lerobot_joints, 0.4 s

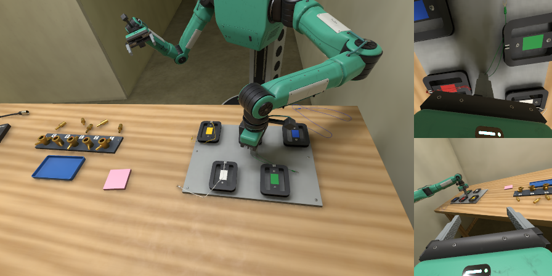R joints 25 29 8 114 -85 77 -26, 575 -231 185, 40 90 -16, 90 -42 -15, 110. L joints 80 59 -76 80 -96 94 -54, 646 477 35, -1 0 -100, 96 28 -1, 0. Torso joints 495. Camera 1005 723 586, -40 -55 -74, -71 70 -13
{"right_j1.pos": 25.2, "right_j2.pos": 28.6, "right_j3.pos": 7.5, "right_j4.pos": 114.1, "right_j5.pos": -85.3, "right_j6.pos": 77.3, "right_j7.pos": -25.9, "right_grip.pos": 100, "left_j1.pos": 80.0, "left_j2.pos": 59.0, "left_j3.pos": -76.2, "left_j4.pos": 79.7, "left_j5.pos": -96.0, "left_j6.pos": 94.4, "left_j7.pos": -53.9, "left_grip.pos": 0, "t1.pos": 495.5}

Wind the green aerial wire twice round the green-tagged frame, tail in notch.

{"right_j1.pos": 25.2, "right_j2.pos": 28.6, "right_j3.pos": 7.6, "right_j4.pos": 114.2, "right_j5.pos": -85.3, "right_j6.pos": 77.3, "right_j7.pos": -25.9, "right_grip.pos": 100, "left_j1.pos": 80.8, "left_j2.pos": 55.1, "left_j3.pos": -76.4, "left_j4.pos": 73.5, "left_j5.pos": -97.0, "left_j6.pos": 94.4, "left_j7.pos": -62.1, "left_grip.pos": 0, "t1.pos": 495.5}
